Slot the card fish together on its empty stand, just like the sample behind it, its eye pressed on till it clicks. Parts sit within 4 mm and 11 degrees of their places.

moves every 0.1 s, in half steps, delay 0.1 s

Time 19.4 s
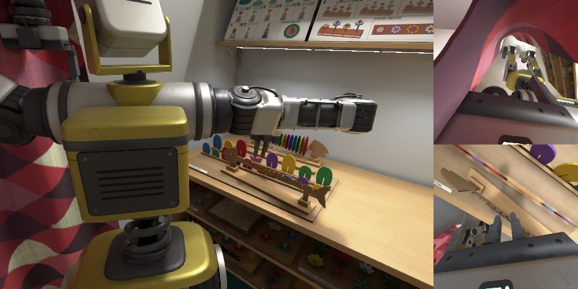C523 R543599458492599510600508502020e587536393 L400526387500600501598500522110e357481330

R473514550487590494500
R473518550490590492500e460468584
R475520551491590489500
R475520551494590487500
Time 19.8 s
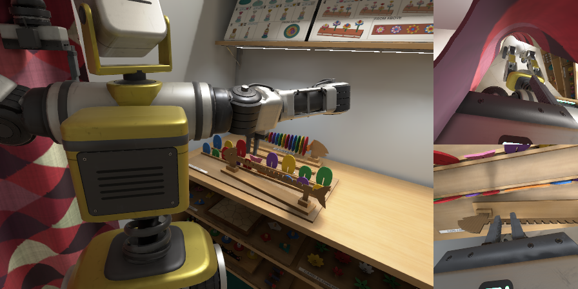C523 R537602469500600502579501438020e579529413 L400526387500600501598500522110e357481330

R474524548495588488500
R475524551497588484500
R475526551499590483500
R473526550502588482500e430502561
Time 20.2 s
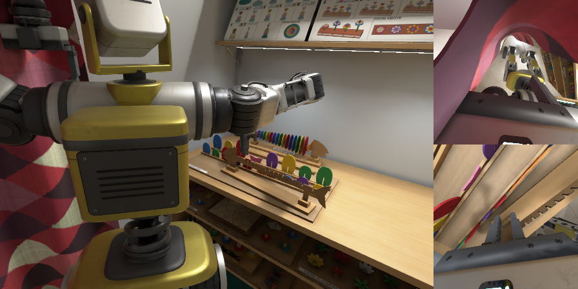C523 R532607480509599494523492403020e567527430 L400526387500600501598500522110e357481330

R476526547502588480500
R482524536505588478500
R488526523507580479500
R496520511504550487500
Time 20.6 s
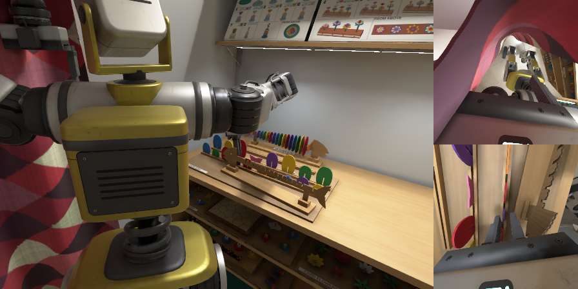C523 R527612490518597486457495410020e551529442 L400526387500600501598500522110e357481330

R499516504502518494500
R500508500
hold
hold
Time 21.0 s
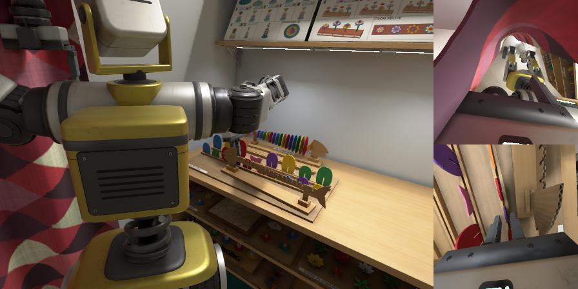C523 R526616492521596484438500422020e547531444 L400526387500600501598500522110e357481330

hold
R500510500
R503520499
R503520499
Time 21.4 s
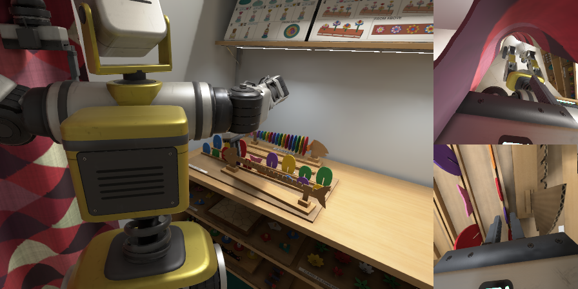C523 R526617491520597484438500422020e547532444 L400526387500600501598500522110e357481330

R500512500500500500480
hold
R500502500
hold
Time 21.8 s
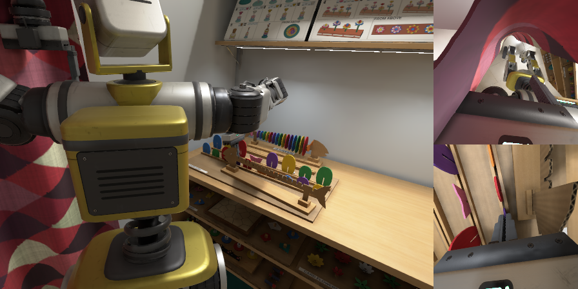C523 R526620491520597484438500422003e546533445 L400526387500600501598500522110e357481330

R500498500
R500480500
R500460500
R500450500501494503500
R503450499501486503500
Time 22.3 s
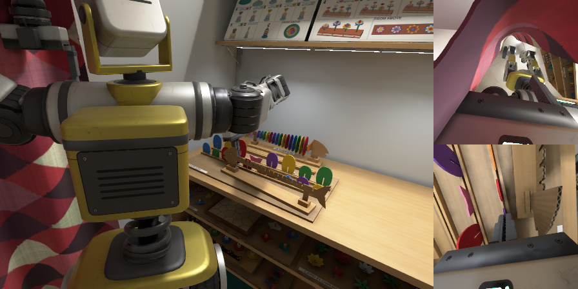C523 R526614491520597484438500421003e548531444 L400526387500600501598500522110e357481330

R513454485501474503500
R526458464501464504500
R544464436500454506500
R559468416500448506500
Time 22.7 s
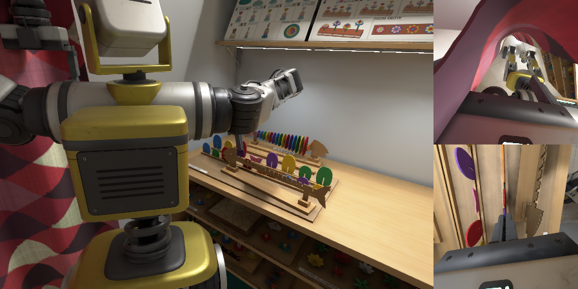C523 R530604486520597490457500410003e556525439 L400526387500600500598500522110e357481330

R568472406501446504500
R569476403501446503500
R568480402500446500500
R567480404501444498500
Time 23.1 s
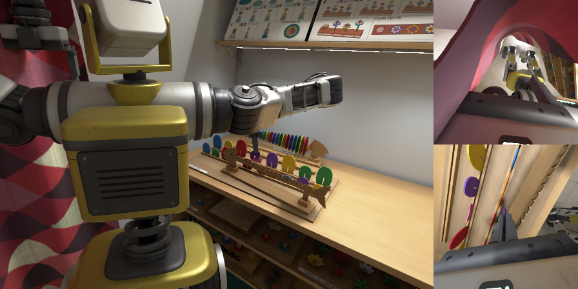C523 R545598466519598500497500400003e577526416 L400526387500600500598500522110e357481330

R569482405501444498500
R569484403501446498500
R569486403501446496500
R569488405502446494500
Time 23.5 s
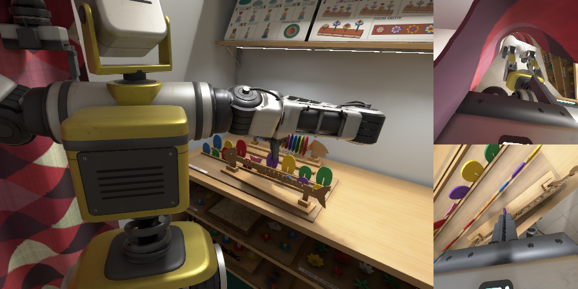C523 R559594445518598510538502408003e588541383 L400526387500600500598500522110e357481330

R569490405501450492500e463540343
R566492408501458492500e448530357
R553494427500470494500e450518389
R535498450499482497500
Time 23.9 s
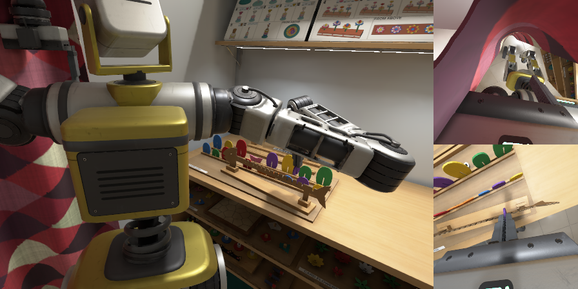C523 R574592425518597518567501426003e580550349 L400526387500600500598500522110e357481330

R516506476498490499500
R506512494
R502512501
R500508500
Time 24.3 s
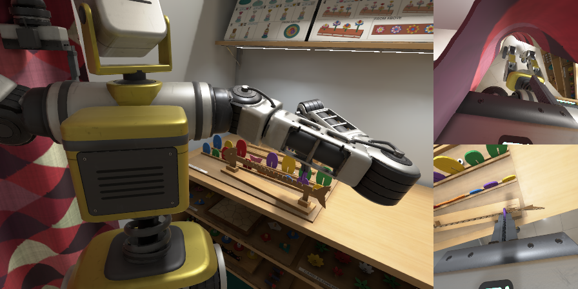C523 R577593420518597518572500430003e575551339 L400526387500600500598500522110e357481330

R500504500
hold
hold
R497508501
R497516503
